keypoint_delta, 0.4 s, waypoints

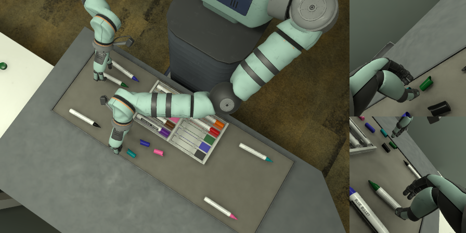R -243 1013 357, 0 100 0, -47 0 -88, 30, tips 13 18 104, 18 60 105, 3 61 105. L -188 1012 112, 0 100 0, 31 0 95, 21, tips 13 -22 105, 18 -56 106, 3 -56 106. Base. Camera 1893, 0 98 19, 100 0 0

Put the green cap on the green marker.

R509524491497500497501500505t501500500i500499500m500499500 L490525497503501507498501494t500503500i500496500m500496500 B500500500
